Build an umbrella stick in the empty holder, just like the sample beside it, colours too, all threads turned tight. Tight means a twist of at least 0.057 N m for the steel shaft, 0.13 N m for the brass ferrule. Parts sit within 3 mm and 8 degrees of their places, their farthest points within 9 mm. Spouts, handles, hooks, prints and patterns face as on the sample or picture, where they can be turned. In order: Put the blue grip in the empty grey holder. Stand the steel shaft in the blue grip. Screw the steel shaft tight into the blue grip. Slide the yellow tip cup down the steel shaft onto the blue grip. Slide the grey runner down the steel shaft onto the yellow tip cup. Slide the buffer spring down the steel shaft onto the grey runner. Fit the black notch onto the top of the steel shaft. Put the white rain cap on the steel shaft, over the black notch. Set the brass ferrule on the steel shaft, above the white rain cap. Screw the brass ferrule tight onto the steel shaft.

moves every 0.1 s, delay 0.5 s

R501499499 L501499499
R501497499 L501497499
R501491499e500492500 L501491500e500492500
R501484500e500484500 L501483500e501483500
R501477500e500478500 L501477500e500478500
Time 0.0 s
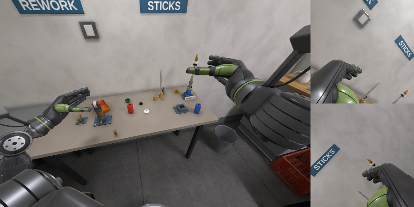C541 R535531329434510574574498567096t515488623i521606624m504606625r487607622l472604602e618551260 L433570335589505544543513411096t515512623i521394624m504394625r487393622l472396602e413624239 E521540

R501474500e499476501 L501473499e497477502
R500474499e499476501 L500473499e496477502
R500478499e500479500 L500478499e499479500
R501480499e500480500 L501480499e501480499
R501479499e500480500 L501479499e501480500
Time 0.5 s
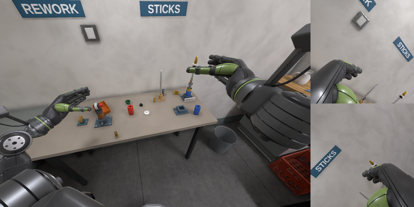C541 R535531329433510574574498567096t515488623i521606624m504606625r487607622l472604602e618551260 L433569335589505544543513411096t515512623i521394624m504394625r487393622l472396602e413624240 E521540

R501478499e500479500 L501479499e500480500
R501480499e500481500 L501480500e500481500
R501485499e501484499 L501484499e503482498
R501492499e501490499 L501491499e506488497
hold
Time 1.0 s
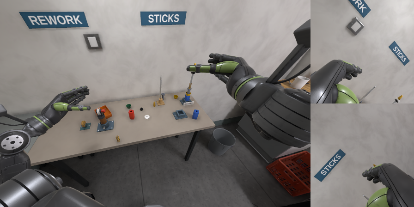C541 R535529329434510574574498567096t515488623i521606624m504606625r487607622l472604602e617550260 L433568335589505544543513411096t515512623i521394624m504394625r487393622l472396602e412623240 E521540

hold
hold
hold
hold
B502498502
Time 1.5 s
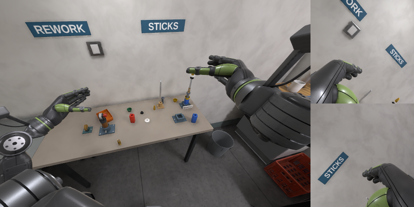C541 R535532329434510574574498567096t515488623i521606624m504606625r487607622l472604602e618551260 L433570335589505544543513411096t515512623i521394624m504394625r487393622l472396602e413624239 E521540

B508494507
R502499499 B515488514
B522483521
B528478527
B534473532
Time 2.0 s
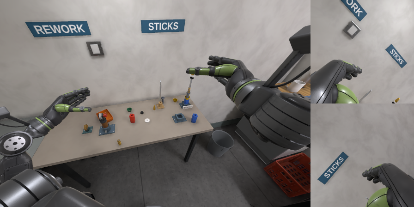C541 R535531329434510574574498567096t515488623i521606624m504606625r487607622l472604602e618551260 L433570335589505544543513411096t515512623i521394624m504394625r487393622l472396602e414624239 E521540

B540469537
B544466541
B548464545
B551462548
B553460550
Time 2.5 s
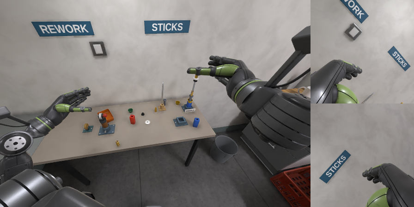C541 R536531329434510574574498567096t515488623i521606624m504606625r487607622l472604602e619551260 L433570335589505544543513411096t515512623i521394624m504394625r487393622l472396602e414624240 E521540

B554459551
L501499500 B555459550
B554459550
B552461549
B550463547
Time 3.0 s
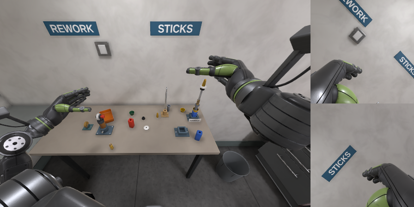C541 R535531329434510574574498567096t515488623i521606624m504606625r487607622l472604602e618551260 L433570335589505544543513411096t515512623i521394624m504394625r487393622l472396602e414624240 E521540

B546465543
B542468539
B537472534
B531476529
B524480524
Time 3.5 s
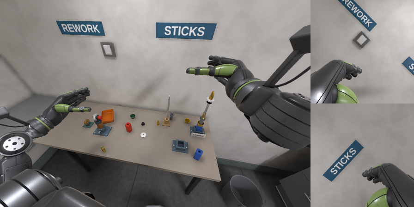C541 R535531329433510574574498567096t515488623i521606624m504606625r487607622l472604602e617551260 L432570335589505544543513411096t515512623i521394624m504394625r487393622l472396602e412624239 E521540

B517486517
B511491510
hold
hold
hold
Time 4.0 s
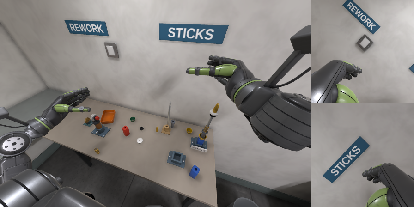C541 R535531328433510574574498567096t515488623i521606624m504606625r487607622l472604602e617551259 L432570335589505544543513411096t515512623i521394624m504394625r487393622l472396602e412624238 E521540

hold
hold
hold
hold
hold
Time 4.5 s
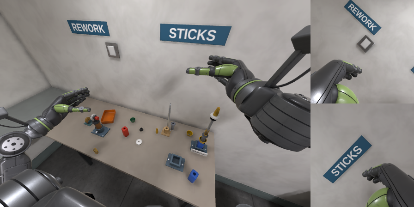C541 R535531328433510574574498567096t515488623i521606624m504606625r487607622l472604602e618551260 L433570335589505544543513411096t515512623i521394624m504394625r487393622l472396602e414624239 E521540

hold
E498501
E481507
E455518
E431528
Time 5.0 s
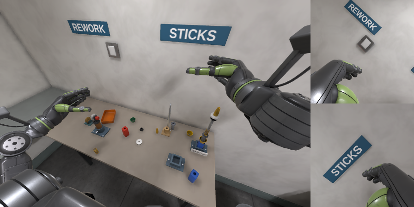C541 R535531329433510574574498567096t515488623i521606624m504606625r487607622l472604602e617551260 L433570335589505544543513411096t515512623i521394624m504394625r487393622l472396602e413624239 E521540

E424530
E440524
hold
hold
hold
hold
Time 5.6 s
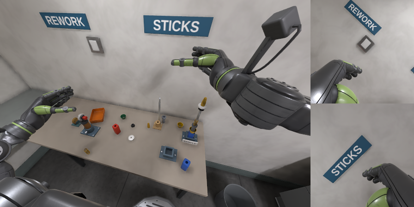C545 R515529335420510560560498580096t515488623i521606624m504606625r487607622l472604602e609549283 L413568321579505561560513421096t515512623i521394624m504394625r487393622l472396602e413622223 E509545

hold
hold
hold
Lm500502500
Li498500500m500519499r500511501l500502501
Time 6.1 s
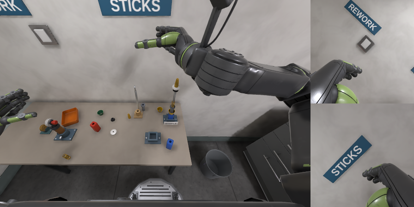C549 R497528336412510546546498589096t515488623i521606624m504606625r487607622l472604602e599548301 L399567306568505573572513432096t515512623i521394624m504394625r487393622l472396602e415621209 E500549

Li496500500m500544485r500542494l502524507
Li495500500m501556462r502564467l506554496
Lm502543456r503552448l507562468
Li498500500m502519468r502525453l504539454
Lr501504475l502513462
Lm501501494l500499483
Lt500499500i499501500m500500495r500500497l501500495
L504501500500501500500t500489501i499511501l501500498
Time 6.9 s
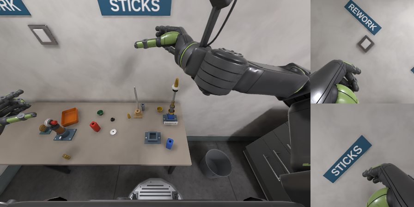C549 R497528336412510546546498589096t515488623i521606624m504606625r487607622l472604602e599548301 L399567306568505573572513432073t515512623i516395624m505452592r489456592l477449599e415621209 E500549

L508505502499503501500t500488501
L515511503497506502500t500485501i500515501l500500499
L523517504496508503500t500487500i500513500
L530523506495510505500t500497500i501503500
L535528507494513506500t500485500i501514500m500500498r500499498l500500498
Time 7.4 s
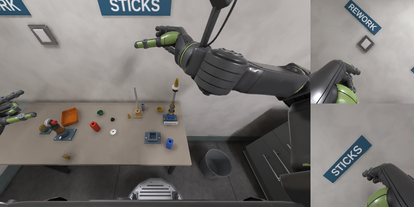C549 R497528336412510546546498589096t515488623i521606624m504606625r487607622l472604602e599548301 L399567306568505573572513432067t515509624i515398625m506456575r490460567l479461561e415621209 E500549

L538529507494514506500t500495500i500503500m500501500r500499500l501500500
L539529507494514506500t501482499i501518499m500500499r500500499l500500499
L540529506494514507500t500502500i500497500m500500501r500500501l500500501
L541528506494514508500
L541528505495514508500i499492500
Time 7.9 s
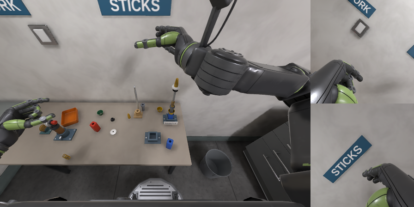C549 R497528336412510546546498589096t515488623i521606624m504606625r487607622l472604602e599548301 L413578309579516559558512419042t515493624i515414625m506456574r490460566l478461559e417621208 E500549

L541528505496514508500
L542527505496514508500e498503513
L543526504496514508500e499504516
L542526504497514508500
L542526504498514508500
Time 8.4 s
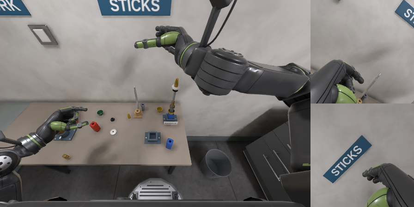C549 R497528336412510546546498589096t515488623i521606624m504606625r487607622l472604602e599548301 L435595312589531534533509406035t515488625i515418626m506456574r490460566l478461560e416621209 E500549

L542525504498513508500
L544525503498513509500
L543525503499514509500e507507525
L544526503500514509500
L544525503500513508500
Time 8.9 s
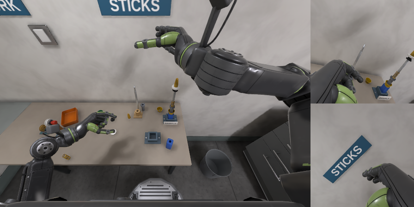C549 R497528336412510546546498589096t515488623i521606624m504606625r487607622l472604602e598548300 L459611314589546507505506400036t515489625i515418625m506456574r490460566l478461560e415623217 E500549

L544525502500513509500
L543525502501514509500
L543524502501514508500
L540523502502512508500
L535520502502510507500
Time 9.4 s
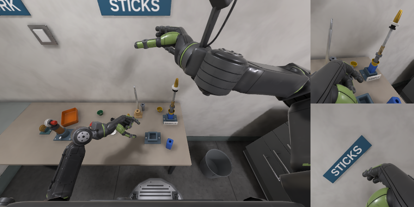C549 R497528336412510546546498589096t515488623i521606624m504606625r487607622l472604602e598548300 L483626315579560484478503403036t515489625i515418625m506456574r490460566l478461560e419627231 E500549

L528515501502508505500e519502517
L518509500501506503500
L509505499501503502500
hold
L500499499
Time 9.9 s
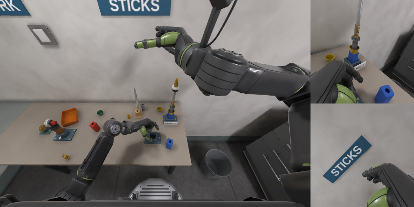C549 R497528336412510546546498589096t515488623i521606624m504606625r487607622l472604602e598548300 L505639316562571468454500411036t515489625i515418625m506456574r490460566l478461560e428629246 E500549

hold
hold
hold
hold
hold
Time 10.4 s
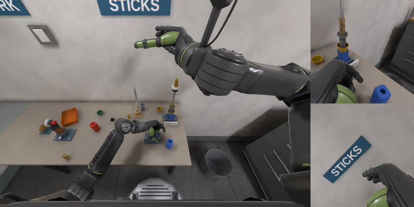C549 R497528336412510546546498589096t515488623i521606624m504606625r487607622l472604602e598548300 L510642316558574466449499414036t515489625i515418625m506456574r490460566l478461560e431629249 E500549

L499498499
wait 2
L500499498
L503501497
L506504496500498499500e497500499
L511507495500497499500e496500497
L514510492501496500500t500494500i500505500e501501493
L515510492501497499500e502501494
L514509492501498499500i500505500e499500498
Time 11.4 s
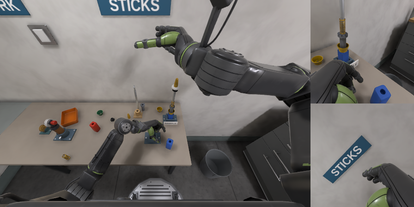C549 R497528336412510546546498589096t515488623i521606624m504606625r487607622l472604602e598548300 L510642316558574466449499414036t515489625i515418625m506456574r490460566l478461560e432629248 E500549

L512509493t500496500i500504500e501500499
L510508494m500500499e504501498
L507505496t500495499i501506499m500500497r500500497l501500498e502501500
L504502497t500499500i500502500m500499500r500501500l501500500e498500502
L502500498t500495499i500505499m500500499r500500498l501500498e498499502
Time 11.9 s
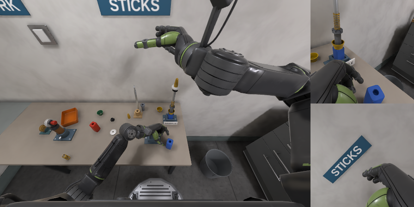C549 R497528336412510546546498589096t515488623i521606624m504606625r487607622l472604602e598548300 L517647313561573469454501411029t515484625i515422625m506456574r490460566l478461560e431629246 E500549

Lt500501500i500498500m500500502r500500502l500500501e499499501
Li500498500
Lt500497501i500502501
Li500503501
Lt500495500
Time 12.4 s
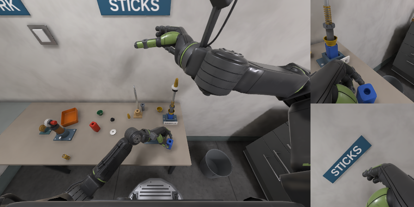C549 R497528336412510546546498589096t515488623i521606624m504606625r487607622l472604602e598548300 L521650311561573470455501411023t515480624i515427625m506456573r490460565l479461559e431629246 E500549

Lt500494500i500505500
Lt500495499i500505499m500500499r500500499
Lt500494498i500507498m500500497r500500497l501500498
Lt500494498l501500497
Lt500492499i501508499m500500497r500500497
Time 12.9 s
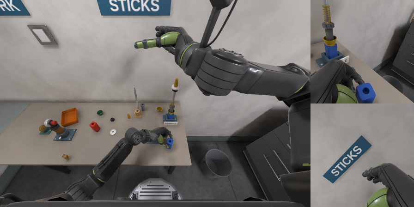C549 R497528336412510546546498589096t515488623i521606624m504606625r487607622l472604602e598548300 L522650311561573470455501411019t515477625i515428626m506456574r490460566l479461560e431629246 E500549

Li501507499m500500497r500500497l500500497
hold
Lm500500497r500500497l500499498
hold
L500497499
L500493499m500500499r500499499l500499499
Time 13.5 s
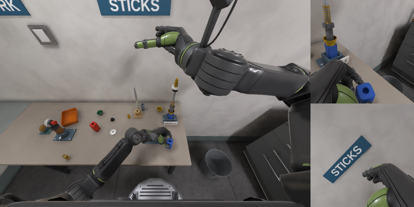C549 R497528336412510546546498589096t515488623i521606624m504606625r487607622l472604602e598548300 L522650311561573470455501411017t515476625i515430625m506456571r490460563l479461557e431629246 E500549

L498487500500499500500
L495482502500498500500
L489477505500496500500
L482475508500493500500
L472477512500490500500
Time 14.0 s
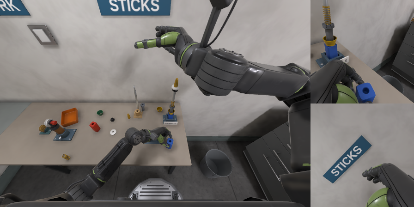C549 R497528336412510546546498589096t515488623i521606624m504606625r487607622l472604602e598548300 L522649310561573470455501411017t515475625i515430626m506456567r490460560l479460554e431629246 E500549

L465482515500488500500
L461489517500487500500
L459497517500487500500
L463504515500488500500
L469508512500490500500
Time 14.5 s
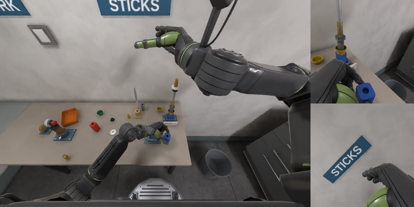C549 R497528336412510546546498589096t515488623i521606624m504606625r487607622l472604602e598548300 L513638315564573476465501406017t515475625i515430626m506456567r490459559l478459554e428628246 E500549

L478508508500492500500
L486505505500495500500
L494503502
hold
L500499499
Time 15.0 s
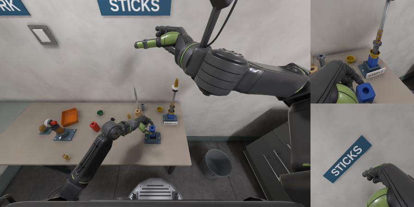C549 R497528336412510546546498589096t515488623i521606624m504606625r487607622l472604602e598548300 L494638324568573491487500401017t515475625i515430626m506456567r490459559l478459554e420627241 E500549

hold
hold
hold
L505499497
L510499495501500500500
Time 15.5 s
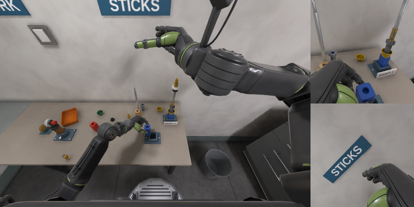C549 R497528336412510546546498589096t515488623i521606624m504606625r487607622l472604602e598548300 L490640326568573494492500400017t515475625i515430626m506456567r490459559l478459554e419627239 E500549

L514499493
L516500492501500500500
L512502493
L507504496
L503506498
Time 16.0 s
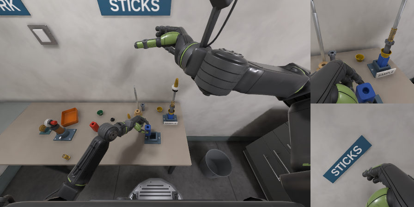C549 R497528336412510546546498589096t515488623i521606624m504606625r487607622l472604602e598548300 L492640325568573494491500400017t515475625i515430626m506456567r490459559l478459554e420627239 E500549

L500508498500501500500
L499511499
L500513499
L500511499
L500508499t502492498r500499499
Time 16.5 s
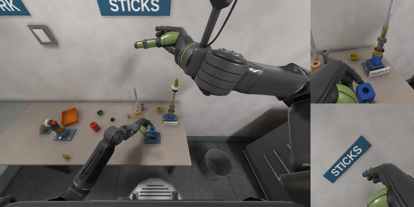C549 R497528336412510546546498589096t515488623i521606624m504606625r487607622l472604602e598548300 L497642323568573495492501400017t515475625i515430626m506456567r490459559l478459554e424629237 E500549

L500506499
L500503499
hold
hold
hold
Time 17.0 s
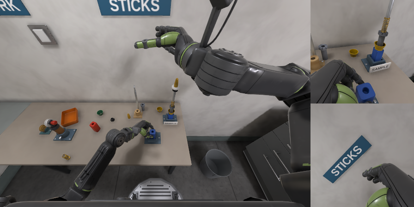C549 R497528336412510546546498589096t515488623i521606624m504606625r487607622l472604602e598548300 L497648323568573494491501400017t515475625i515430626m506456567r490459559l478459554e424628236 E500549

Lt500496499i500504499
Lt500501500i500501500
Lt500502500i500498500
Lt500504500i500496500
Lt500504500i500495500
Lt500504500i500497500
Lt500502500i500499500m500500504r500500502l500500502
Li500501500m500500505r500500504
Lm500500506
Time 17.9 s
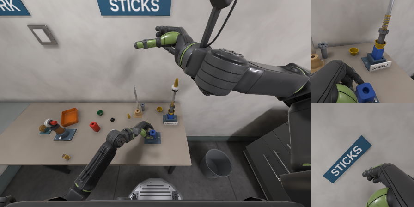C549 R497528336412510546546498589096t515488623i521606624m504606625r487607622l472604602e598548300 L497649323568573494491501400020t516477625i515428626m506456567r490458559l478459554e424629235 E500549

Lr499500503l500500502
Lt499500500
Lm500500501r500500502l500500502
Lm500500501
R503501500500500499500 L498499500t500508500i500492500
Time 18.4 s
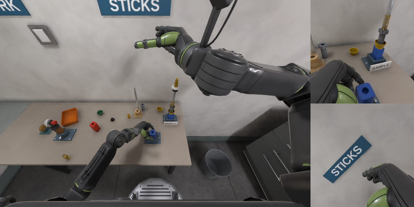C549 R497528336412510546546498589096t515488623i521606624m504606625r487607622l472604602e598548300 L497649323568573494491501400025t516481625i515425626m506456571r490458561l478459555e424629235 E500549

R508503501499500497500 L497499500r500501501l500501501
R516508503497499495500 L493497500
R525513504496498492500 L487494500r500501501
R534518505495498489500 L481490503500499500500r500501501l501500501
R541522505493498487500 L475488507500498500500l501500501
R544525504493497486500 L472486514500496499500t500488500i500512500l501501501
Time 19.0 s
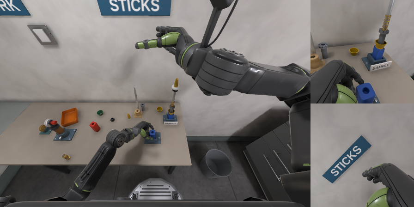C549 R499529336412512546546498589096t515488623i521606624m504606625r487607622l472604602e600548299 L497649323568573494491501400033t515486625i515420626m506457574r490459565l478460558e423628235 E500549

R544526503493497485500 L471486521500494498500t500488500
R544526501493498485500 L470488529500492498500t500493500i500507500
R543526499494498485500 L470491535500490498500t501495499i501505499m500500499r500500499l500500499
R543528499494497485500 L471492538500489498500t500498500i500502500m500500501r500499500l500499500
R542528498494497485500 L472492539500489498500t500497499i500505499m500500499r500500499l500500499
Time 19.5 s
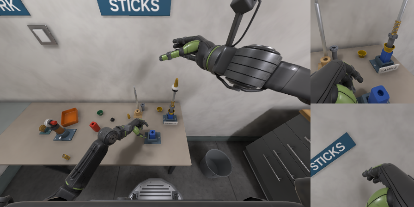C549 R518541339415535539541498591096t515488623i521606624m504606625r487607622l472604602e618549282 L485644327569573497494501400034t515487625i515420626m506457574r490460566l479460559e416626237 E500549

R539526497494497486500 L474492540500488498500t500496499i500506499m500500497r500500497l500500498
R535522497495498487500 L478492541501488498500t499500500i500499500m500500501r500500501l500500501
R527517498497499490500 L484493540501489499500t500501501i500497501m500500502r500500501l500500501
R518511499498499493500 L489493536501490499500t500502501m500500502
R509506499498499496500 L494494528501492499500
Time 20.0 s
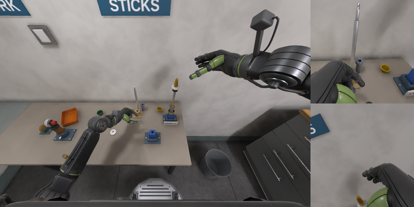C549 R540556340425559531537499593096t515488623i521606624m504606625r487607622l472604602e628550265 L471640344571570507510500400019t515477624i515430625m506457574r490460566l479461559e414624244 E500549

L497496519500494499500
L499498510
L499498503
hold
L500499499
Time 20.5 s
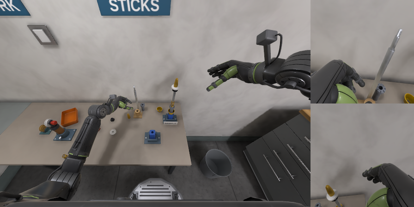C549 R556567339437574523534499594096t515488623i521606624m504606625r487607622l472604602e632551253 L462636368570568523530500405018t515477625i515429626m507457574r490460566l478461559e420622260 E500549

R499499499
hold
hold
hold
hold
R498498497
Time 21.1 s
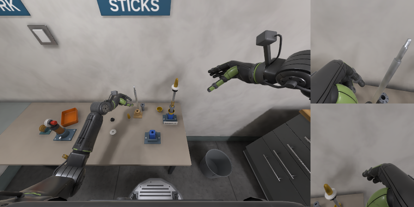C549 R556567339437574523534499594096t515488623i521606624m504606625r487607622l472604602e632551253 L462636371570567524533500406019t515477625i515429626m507457574r490460566l478461559e422622262 E500549

hold
hold
R499498499
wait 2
L502501500
L505503501t500493500i500506500
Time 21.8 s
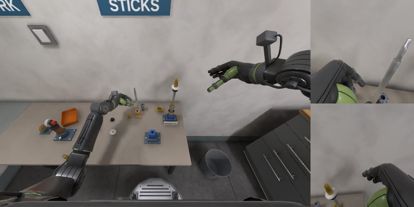C549 R556567338437574523534499594096t515488623i521606624m504606625r487607622l472604602e632551253 L462636371570567524533500406019t515477625i515429626m507457574r490460566l478461559e422622262 E500549

L509505502501499500500
L512506503i500507500
L512505503t500495499i500505499
L511502503t500499500i500502500
L508500502
L505500501
hold
